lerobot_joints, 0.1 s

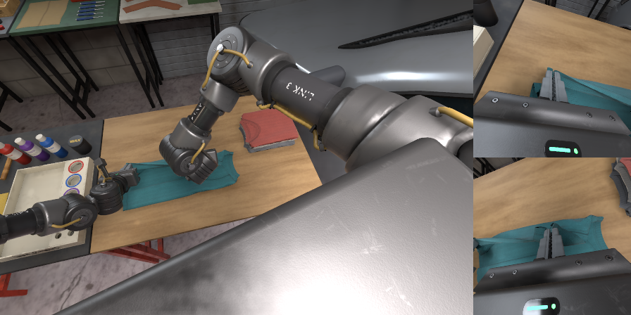R joints 82 -8 -133 97 -70 -49 39, 518 -70 105, 64 -10 -76, -22 -97 -6, 3. L joints 63 29 -125 86 17 -46 -82, 612 185 49, 78 -17 -60, -22 -98 0, 3. Torso joints 876. Base. Head -25 60. Camera 110 -27 755, 45 -21 -87, -42 -91 0
{"right_j1.pos": 82.4, "right_j2.pos": -7.6, "right_j3.pos": -133.4, "right_j4.pos": 97.3, "right_j5.pos": -70.1, "right_j6.pos": -48.6, "right_j7.pos": 38.5, "right_grip.pos": 3, "left_j1.pos": 62.9, "left_j2.pos": 29.5, "left_j3.pos": -124.6, "left_j4.pos": 86.5, "left_j5.pos": 17.5, "left_j6.pos": -46.0, "left_j7.pos": -82.0, "left_grip.pos": 3, "t1.pos": 876.0, "forward.pos": 0.0, "left.pos": 0.0, "turn_left.pos": 0.0, "pan.pos": -25.1, "tilt.pos": 60.0}

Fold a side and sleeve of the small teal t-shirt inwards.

{"right_j1.pos": 83.5, "right_j2.pos": -6.3, "right_j3.pos": -132.0, "right_j4.pos": 96.6, "right_j5.pos": -70.6, "right_j6.pos": -48.5, "right_j7.pos": 29.4, "right_grip.pos": 0, "left_j1.pos": 63.2, "left_j2.pos": 29.6, "left_j3.pos": -124.5, "left_j4.pos": 86.5, "left_j5.pos": 18.3, "left_j6.pos": -45.9, "left_j7.pos": -82.7, "left_grip.pos": 0, "t1.pos": 874.8, "forward.pos": 0.0, "left.pos": 0.0, "turn_left.pos": 0.0, "pan.pos": -25.1, "tilt.pos": 60.0}
